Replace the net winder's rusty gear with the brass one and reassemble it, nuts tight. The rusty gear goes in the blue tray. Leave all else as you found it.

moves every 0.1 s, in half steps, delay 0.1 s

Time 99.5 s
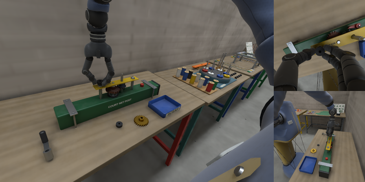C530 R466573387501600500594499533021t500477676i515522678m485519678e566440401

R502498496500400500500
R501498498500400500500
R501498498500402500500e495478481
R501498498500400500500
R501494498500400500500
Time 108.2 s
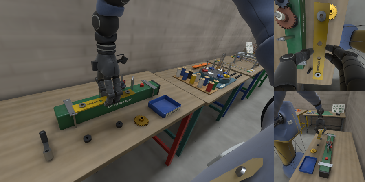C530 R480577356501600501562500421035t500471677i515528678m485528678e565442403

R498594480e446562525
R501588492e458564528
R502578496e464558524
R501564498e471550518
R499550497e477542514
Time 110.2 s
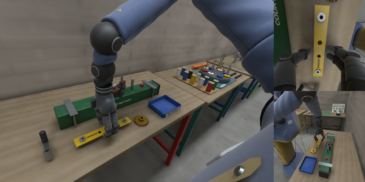C530 R479606350501600500562499421047t500465677i515534679m485533678e548460409

R500402496500488500500t500506500i500494500m500496500e546434474
R499396502500486500500t500503499i500497499e555436473
R502394512501486498500t500508497i500494498m500493498
R506402533501486498500t500504499i500497499m500498499
R511414557500484500500t500508499i500494499m500495499
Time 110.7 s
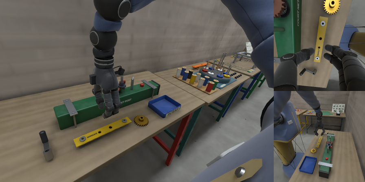C530 R479581352500600500569500428030t500473676i515526678m485525678e562444403

R515434578500484500500t500500501i500499500m500499500e581478499
R518454592501486498500t500496501i500502501m500502501e570488503
R517468598501486498500e562498507
R516474600500484500500m500503501e557504509
R518474601502486501500e554502505
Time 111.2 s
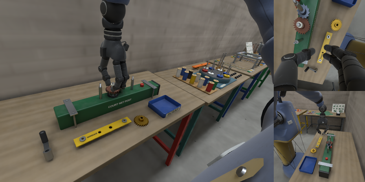C530 R483565373500600499578499438027t500475676i515524678m485523678e581438403

R520474602503486499500
R521478600503486499500
R518486601503486499500
R514516580503486499500
R508558549503488499500e497530523
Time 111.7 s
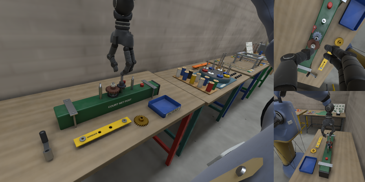C530 R489560400500600499586499449029t500474676i515525678m485525678e594440404

R503580519e489552537
R499576502i500499500m500499500e491570548
R499560497502500501500t500504500i500495500m500495500
R501544498
R500524496t500504500i500495500m500495500
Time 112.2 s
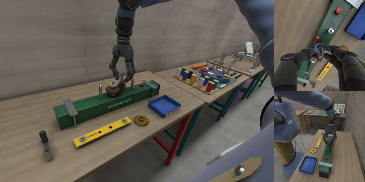C530 R490577407501600499589499454027t500474676i515524678m485523678e592452413

Rt500504500i500495500m500495500
Rt500504500i500495500m500495500
Rt500499500i500495500m500499500
Ri500495500
Rt500503499i500498499m500497499
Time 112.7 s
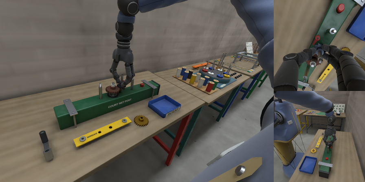C530 R490581407501600500589499454017t500478677i515517678m485518679e591454414

Rt500510497i500496498m500493498
Rt500513496i500495497m500491497
Rt500511497
Rt500509497i500494498m500491497
R501484498
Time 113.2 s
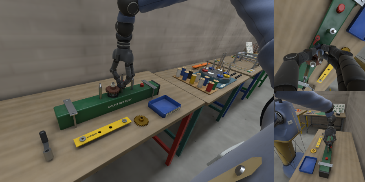C530 R490581407501600500589499454014t500480676i515515678m485518678e591454414

R501466498
R500442496
R500422496m500490497e516466478
R494406493500502500500t500511496i500492497m500489496e512456470
R486398486500508500500t500512495i500491496m500488495e504454469
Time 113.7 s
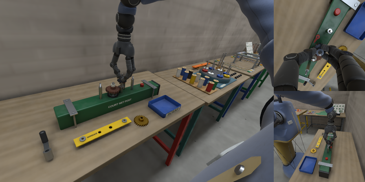C530 R490571407500600500589500454014t500480676i515515678m485518678e594449411

R464424467501514498500t500513494m500487495e473466476
R434462446501518498500t500513495e436482486
R415498434501522498500e412498493
R409512427500522500500e406506495
R414518427500522500500e406510495
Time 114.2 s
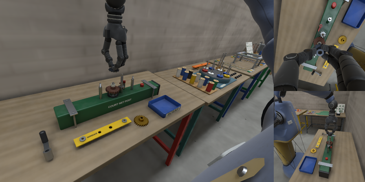C530 R478556398501600500582499443013t500481676i515514677m485517678e583441405

R415520428499522502500e406514495
R421534434499522502500e411526500
R434558444499522502500e417540506
R456582464499520502500e436554519
R477596482499518502500e453562528
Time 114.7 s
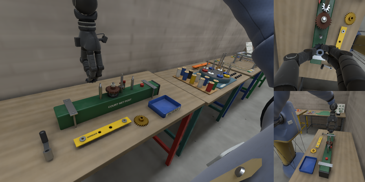C530 R457565381501600500569499427013t500481676i515514677m485517678e559445403

R494594493499512502500e470562531
R502580496e478554526
R502560496e486542518
R502544496t500512496i500493498m500489496
R501526498t500505498i500497499m500495498
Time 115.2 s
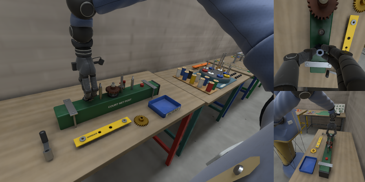C530 R454588378501600500562499421013t500481676i515514677m485517678e550458409

R501510498t500499500i500501500m500501500
R501502498t500498500i500502500m500502500
Rt500497500i500503500m500503500
Rt500497500i500504500m500504500
R499498497t500495500i500507500m500506500
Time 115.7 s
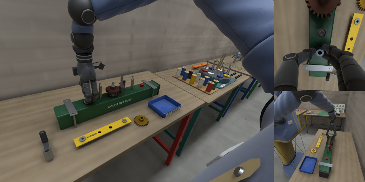C530 R454592378500600500562500422018t500478676i515517678m485520678e549461410

Rt500497500i500507500m500506500
Rm500506500
R499496497t500499500i500503500m500503500
R499480497m500501500
R500462496m500499500
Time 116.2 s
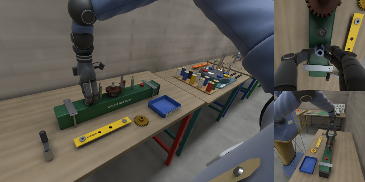C530 R454592378500600500562500422029t500474676i515524678m485527678e549461410

R502438496
R502422496e519458482
R506408502e528450479
R515404511e538452481
R541428532e562468498
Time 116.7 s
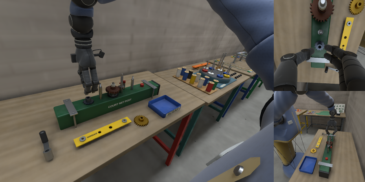C530 R455575379500600500562500422030t500473676i515525678m485526678e554451406

R569460553e582486513
R585486566e593502522
R587496567e590508523
R573518559e572520524
R559544544e550532525
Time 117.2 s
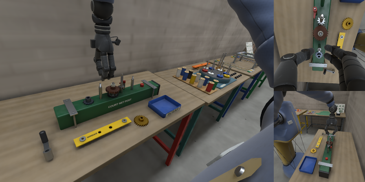C530 R472566393500600499562500422030t500473676i515525678m485526678e576447409

R533564525e520540526
R512566507t500503500i500498500m500497500
R501556498t500504500i500496500m500495500
R499542497t500504500m500495500
R499520497t500504500i500496500m500495500
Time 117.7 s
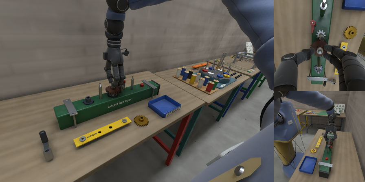C530 R480580399501600499562499422026t500475676i515523678m485524678e581455414

Rt500504500i500496500m500495500
Rt500499500m500501500
Ri500496501m500501500
Ri500496501
Rt500503499i500499499m500497499
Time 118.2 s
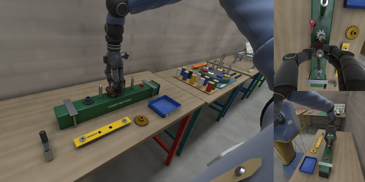C530 R480583399501600500562499422021t500477677i515519678m485521678e581457415

Rt500510497i500494497m500491497
Rt500517494i500489495m500486495
R499496497t500513496i500491497m500489497
R500482496i500490497m500489497
R500464496t500512495
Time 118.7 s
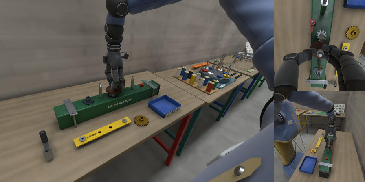C530 R480583399501600500562499422016t500480676i515517677m485520678e581457415

R500442496t500514494i500489496m500487495e512470486
R502422496500502500500t500516493i500488495m500486495e515464480
R500406496500512500500t500517493i500487495m500485495e519458475
R503400497501524498500m500485494e521462476
R526414500501534498500i500488495e542472483
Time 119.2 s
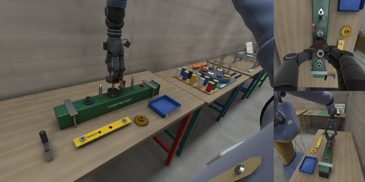C530 R480566399500600500557500418015t500480676i515516678m485519678e584449411

R557438504500540500500e568486492
R584474507500542500500e587506504
R597502506500542500500e593522511
R601520508501542498500e594518503
R601522508501542498500e593504489
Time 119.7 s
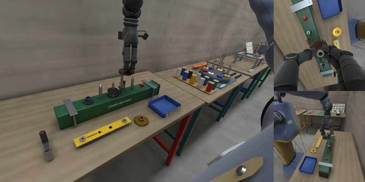C530 R499558401500600500524500403015t500480676i515516677m485519678e603447409

R600520505501542498500e597512491
R602520506498542499500e601530497
R601522508498542499500e602544500
R603522508501542498500e601548497
R601520508501542498500e601552492
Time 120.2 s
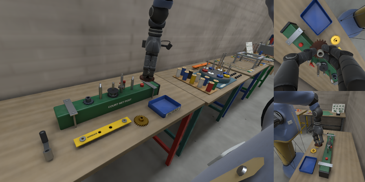C530 R526564404500600500485500401015t500480676i515516677m485519678e630453408

R599522507501542498500e602556491
R597532506501542498500e598562489
R591542506501542498500e589568490
R572562504501542498500e571570497
R553578503501542498500e548568505
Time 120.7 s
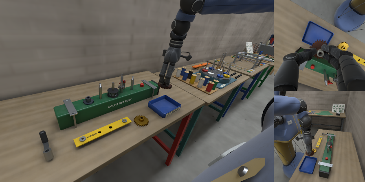C530 R551574406500600500449500414015t500480676i515516677m485519678e656468405

R530580502501542498500e523556512
R513574499500540500500e510544513
R503558497500532500500e502544516
R501544498500522500500
R501522498
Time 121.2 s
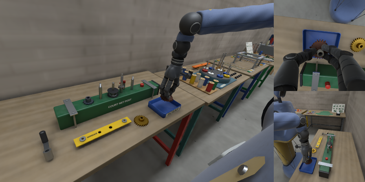C530 R557594407501600500423500436015t500480676i515516677m485519678e661481408

R499504497
R499494497502500501500
R499494497
R499496497
R500510496
